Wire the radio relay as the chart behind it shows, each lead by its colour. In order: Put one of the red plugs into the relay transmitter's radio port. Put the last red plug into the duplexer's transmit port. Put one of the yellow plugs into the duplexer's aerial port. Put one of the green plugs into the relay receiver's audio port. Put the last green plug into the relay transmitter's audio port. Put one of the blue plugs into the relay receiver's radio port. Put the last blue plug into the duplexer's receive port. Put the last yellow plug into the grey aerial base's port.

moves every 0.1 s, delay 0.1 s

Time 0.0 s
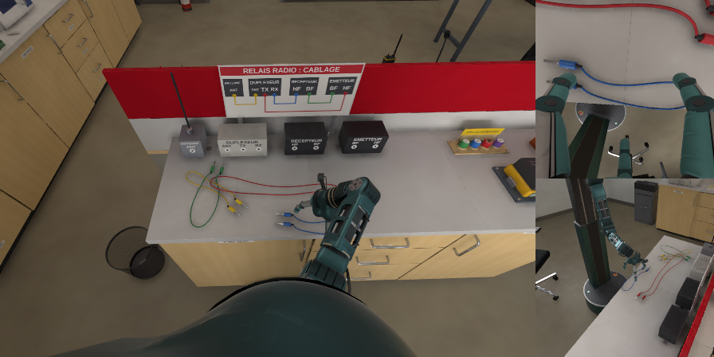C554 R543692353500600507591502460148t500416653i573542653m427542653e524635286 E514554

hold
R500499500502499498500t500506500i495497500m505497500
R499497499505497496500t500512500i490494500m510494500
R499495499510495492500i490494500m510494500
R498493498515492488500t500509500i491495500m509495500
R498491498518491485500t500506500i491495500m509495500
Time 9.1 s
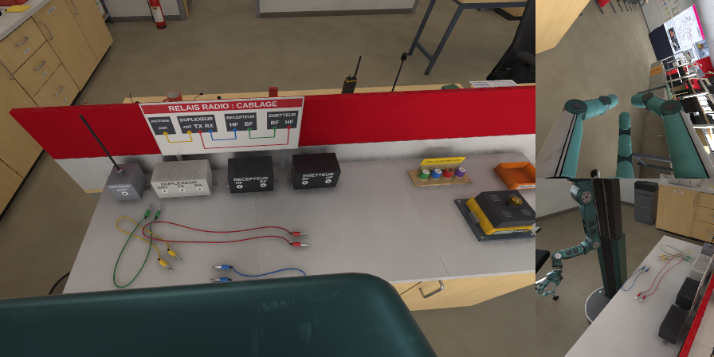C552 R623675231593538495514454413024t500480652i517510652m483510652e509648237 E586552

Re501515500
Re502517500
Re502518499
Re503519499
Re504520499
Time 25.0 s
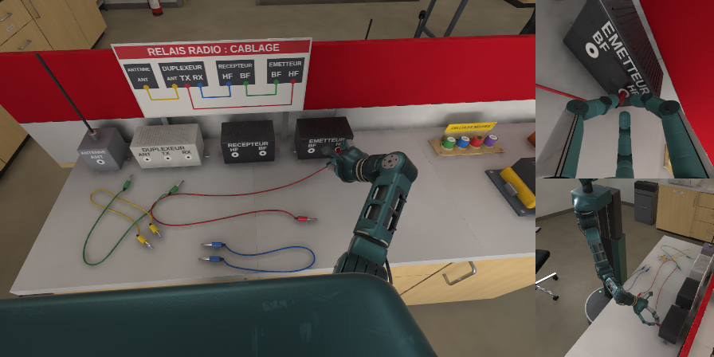C552 R557644392501550587586456525023t500480653i517510653m483510653e541622290 E586552

R502493484493495500500
R502495488495496500500
R501496492497497501500
hold
hold
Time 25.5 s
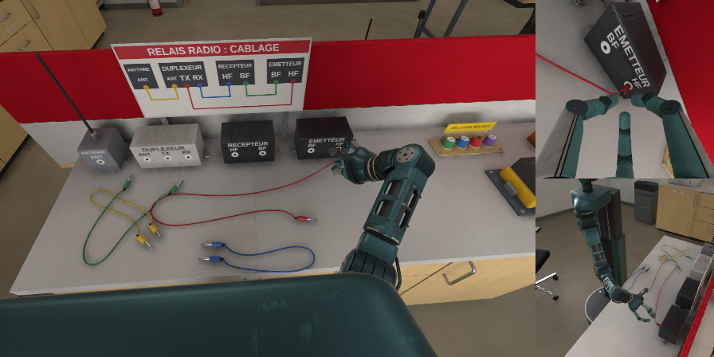C552 R558641385494557582584459535023t500480653i517510653m483510653e543620290 E586552

hold
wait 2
R500500495
R501500490
R501500485
R501499484
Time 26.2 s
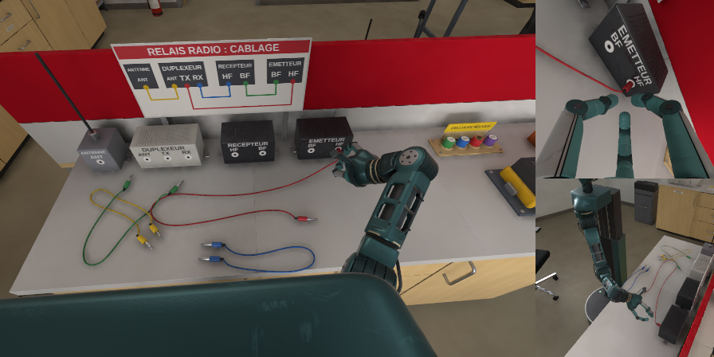C552 R558641382494557582584459535023t500480653i517510653m483510653e543622288 E586552

R501500486
R501499491
hold
R500500499
hold
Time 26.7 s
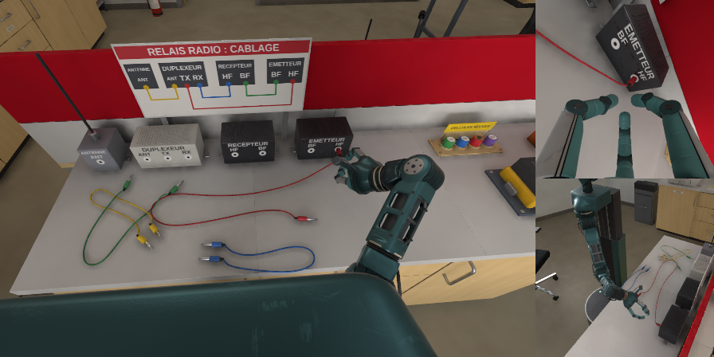C552 R558641377494557582584459535023t500480653i517510653m483510653e543625285 E586552

hold
B496500500
B483500501
B468500503
B456500504
B452500504
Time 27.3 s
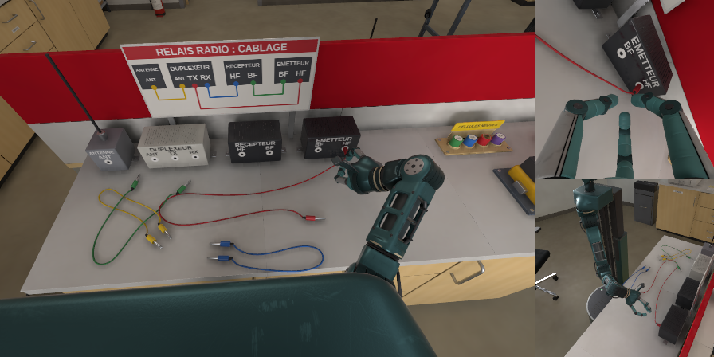C552 R558641377493557582585460535023t500480653i517510653m483510653e542625285 E586552

R497499500500500499500 B456500504
B469500503
R505501500
hold
hold
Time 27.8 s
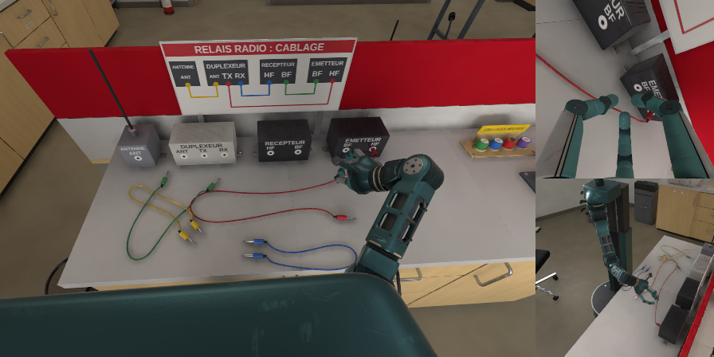C552 R559641377494557582584459535023t500480653i517510653m483510653e544625285 E586552

hold
hold
hold
hold
hold
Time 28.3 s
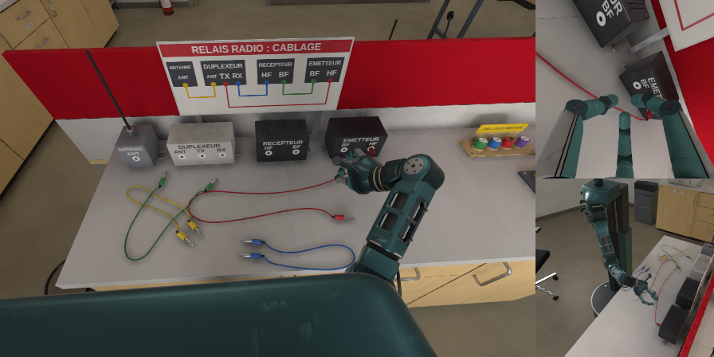C552 R559641377494557582584459535023t500480653i517510653m483510653e544625285 E586552

hold
hold
R499496497500504500500
R498493493500510500500
R495492487499518500500
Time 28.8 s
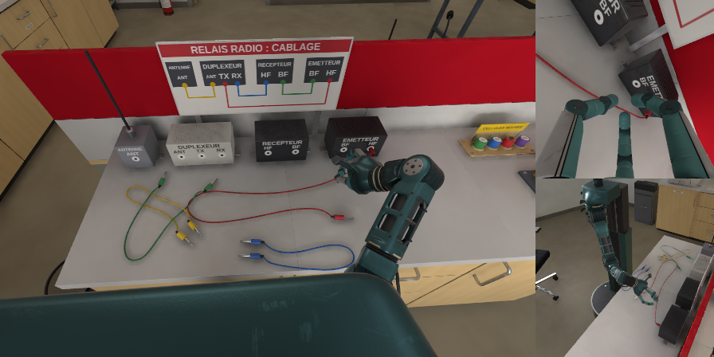C552 R558639376499558582586459529023t500480653i517510653m483510653e541627284 E586552

R491492482499523501500
R485494480499527501500
R481498481499528501500
R479502482499528501500
R479504483500528501500
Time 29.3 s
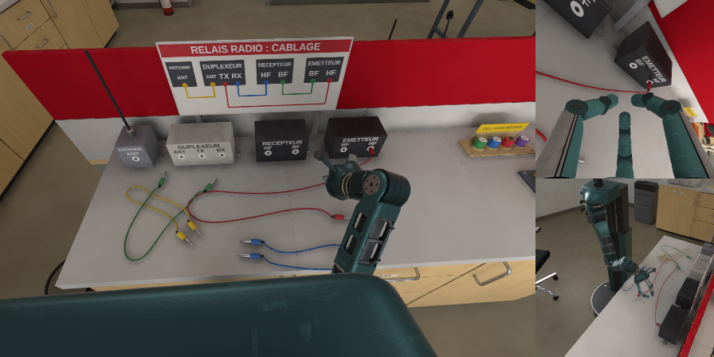C552 R552637366536560572591461487023t500480653i517510653m483510653e527637275 E586552

R479505483500528501500
R479505483499528501500
R479505484499528501500
R479505485499528501500
R479506484499528501500
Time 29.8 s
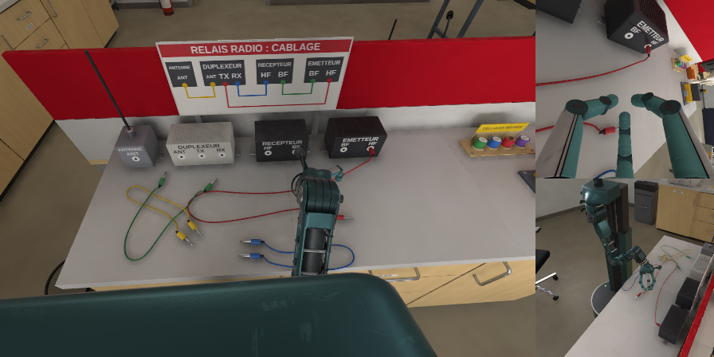C552 R541640357565561544574462444023t500480653i517510653m483510653e513641271 E586552

R480507484499529501500
R481507484499529501500
R483508484499528501500
R491510487499525501500
R500511491499521501500
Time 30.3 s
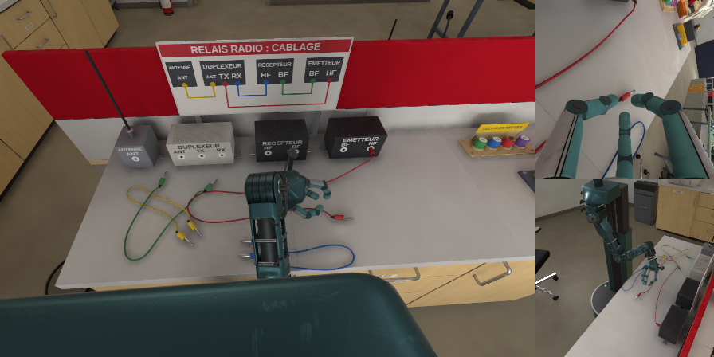C552 R533644347578563506538461416023t500480653i517510653m483510653e504638275 E586552

R504508496500515500500
R505506499500509500500
hold
R502500500500501500500
hold
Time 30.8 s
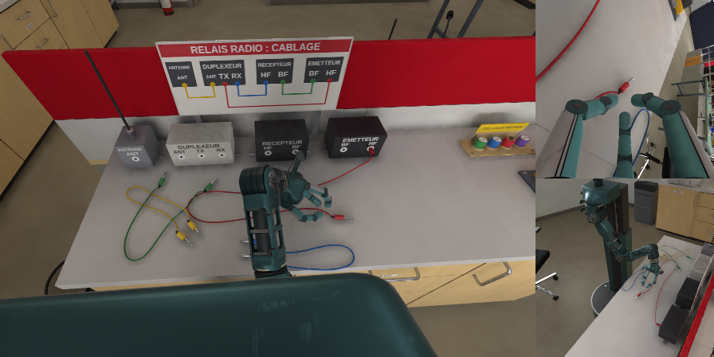C552 R534647346577563494524461411023t500480653i517510653m483510653e503637278 E586552

hold
hold
R508504499500500498500t500502499i497498499m503498499
R517508499499501496500t500505498i493496497m507496497
R522512498499501494500t500502499i498499499m502499499
R522514499499500493500t500504499i495497498m505497498
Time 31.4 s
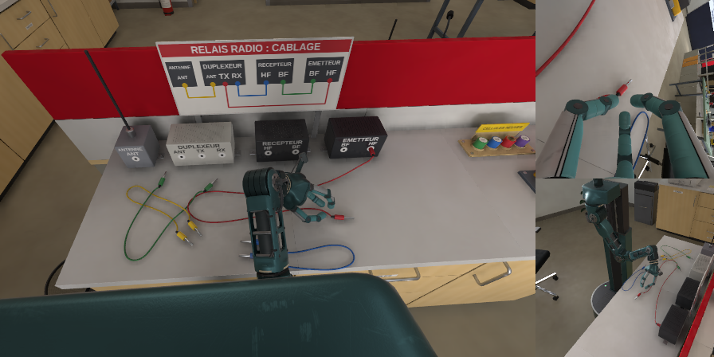C552 R539649346580560493522460411016t500483651i514508651m486508651e505638276 E586552

R516515499500500495500t500499501i503502501m497502501
R509514499500500497500
R504512500i503502502m497502502
R501510500
R500506500
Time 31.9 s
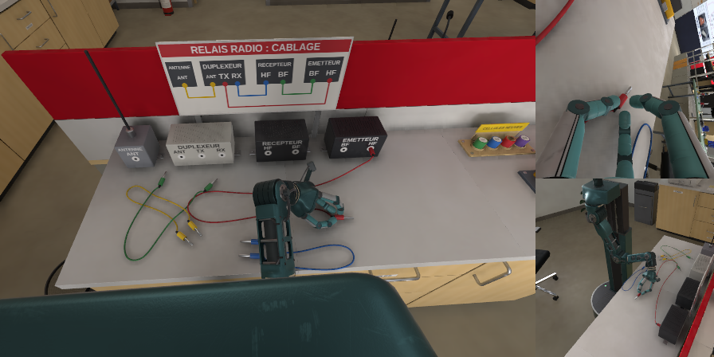C552 R545656346584554492519458411019t500483652i515509652m484509652e507640273 E586552

R500504500t500502500i498499500m502499500
R500503500t500504501i495497500m504498500
R500503500m504498500
R500503500t500504501i495497500m504498501
Rt500501500i498499499m501499500
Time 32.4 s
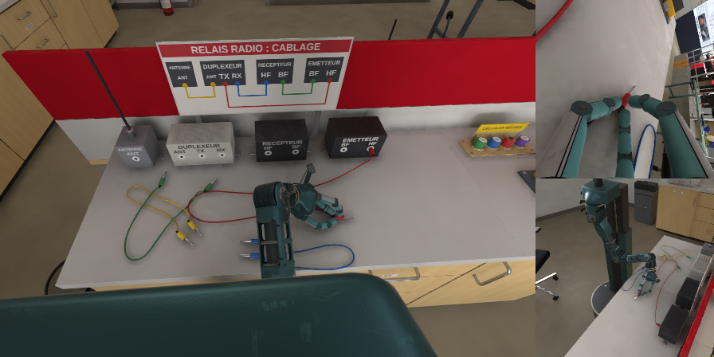C552 R545658346584554492519458411010t500487653i512507653m488507652e507640272 E586552

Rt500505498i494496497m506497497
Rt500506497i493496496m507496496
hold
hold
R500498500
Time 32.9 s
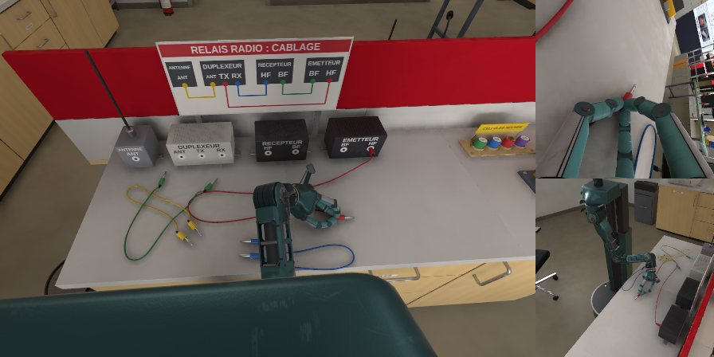C552 R545658346584554492519458411003t500489652i506504650m490506652e507640272 E586552

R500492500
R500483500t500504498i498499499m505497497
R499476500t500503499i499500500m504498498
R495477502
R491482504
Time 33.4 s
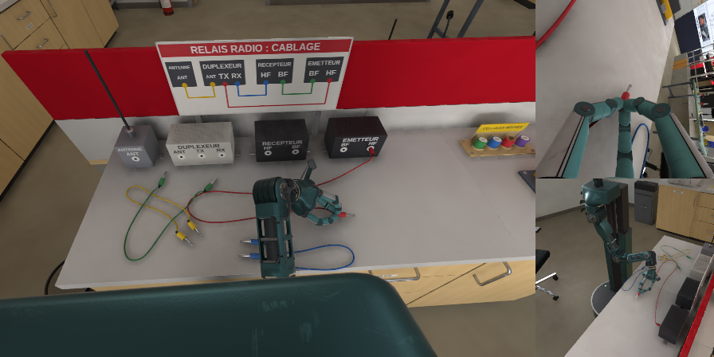C552 R545650346583555492519458411003t500489652i506503650m490506652e506638275 E586552

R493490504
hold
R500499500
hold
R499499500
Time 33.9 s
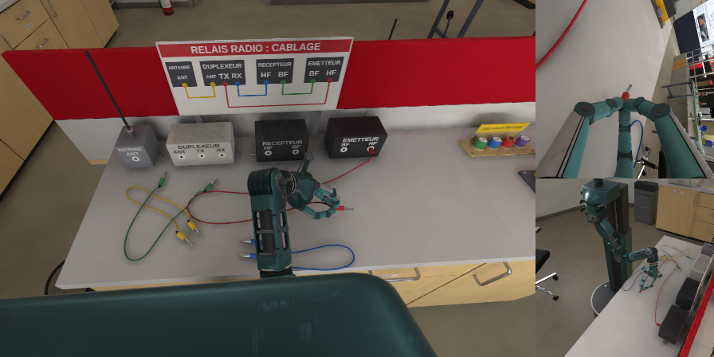C552 R542647347583554492519458411003t500489652i506503650m490506652e505637277 E586552

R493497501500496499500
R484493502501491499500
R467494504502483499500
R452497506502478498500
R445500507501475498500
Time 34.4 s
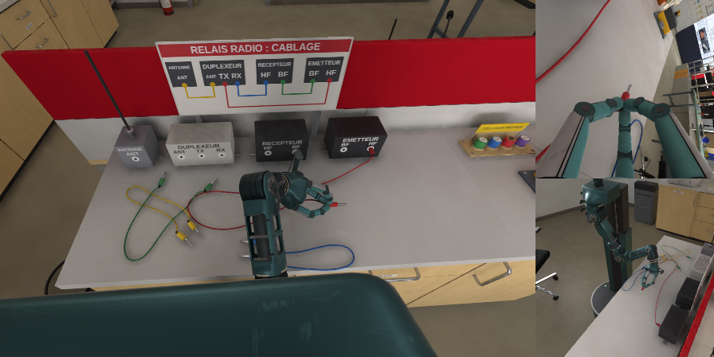C552 R532645349584553508534459416003t500489652i506503650m490506652e501640272 E586552

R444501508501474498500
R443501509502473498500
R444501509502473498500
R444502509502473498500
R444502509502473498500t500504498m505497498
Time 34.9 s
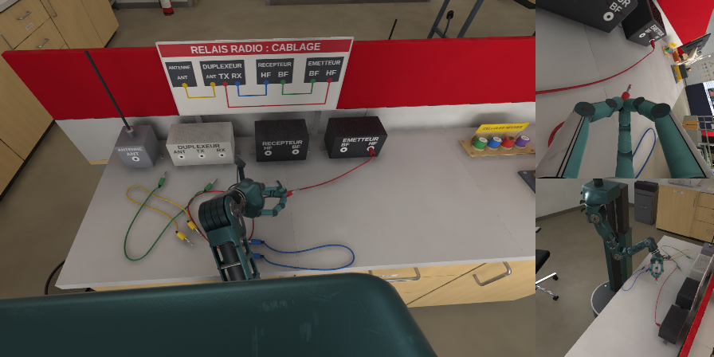C552 R502645355572549549568459440003t500489652i506503650m490506652e497642264 E586552

R444502509502474499500t500505498i498499499m506497497
R445502510502474499500
R446502511502473498500
R446502511502473498500i498499499
R446502513502473498500
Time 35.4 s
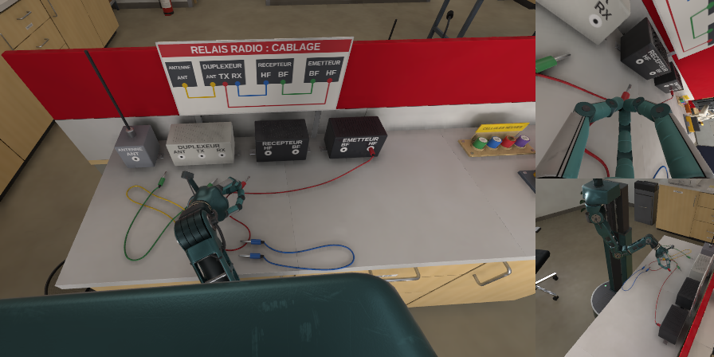C552 R471646361542544579588457477002t500489652i505503650m490506652e494642262 E586552

R448503515502474499500
R457504519501477499500
R468505521501480499500
R483504519501486499500
R495503514501492500500
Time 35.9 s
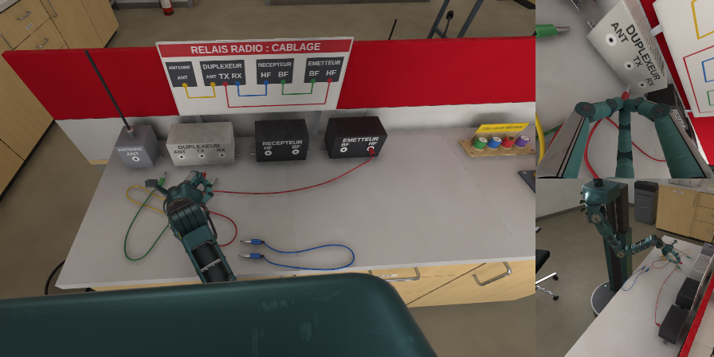C552 R447648370508541591588455513002t500489652i505503650m490506652e491639268 E586552

R501501507500496500500t500504498
Rt500503498i500500501m504498498
hold
Ri499500500
hold
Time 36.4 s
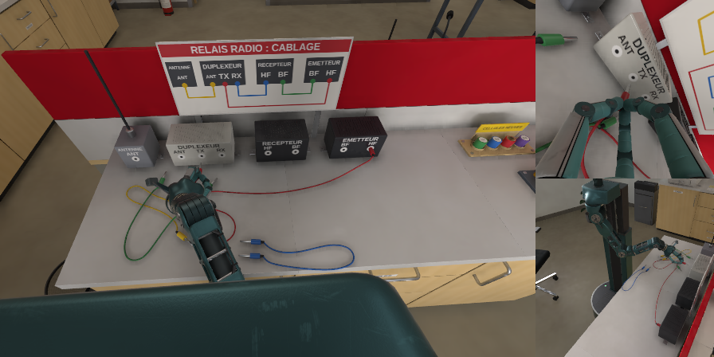C552 R447648373503540591587455517003t500489652i506503651m490506652e492639270 E586552

hold
R499501504
R499501508501500500500
R499501510502501500500
R499501510
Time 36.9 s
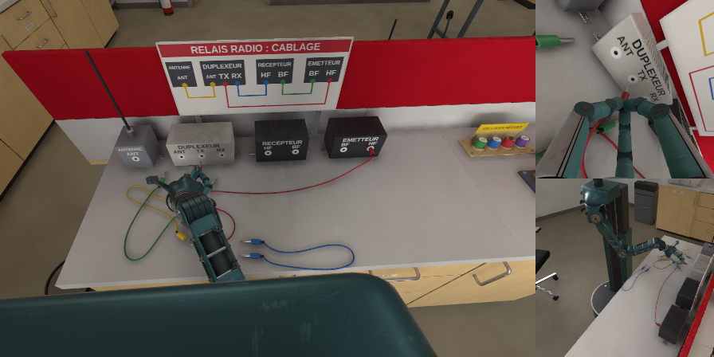C552 R446648376504539592588454516002t500489652i505503651m490506652e491638271 E586552

R499500509501500500500
R500499508
R500499506
R499500505
R499500505
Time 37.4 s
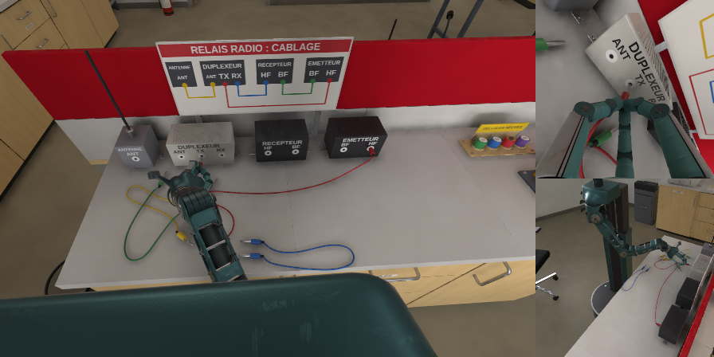C552 R446648380504539592588454516002t500489652i505503651m490506652e490636274 E586552

R500500505
R500500504
R500500504
hold
hold
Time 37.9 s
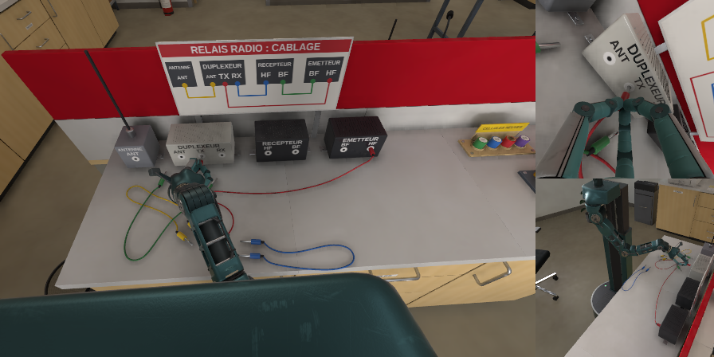C552 R446648382504538592588454516002t500489652i505503651m490506652e490635275 E586552

hold
R500500502
R499500506
R499500509
R500499511
R500499512
